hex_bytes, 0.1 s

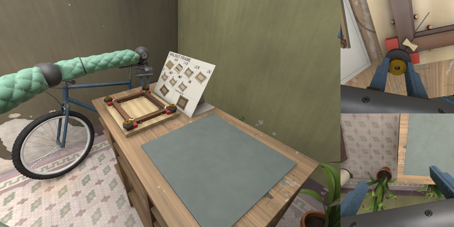R 319 37 247, 0 100 0, -77 0 64, 110. L -181 446 1043, 0 100 0, -99 0 -17, 28. Base. Camera 519, -1 54 84, 100 3 0

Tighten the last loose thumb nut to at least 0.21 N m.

8008008008008008000008008008008007FFA95FFF800800800
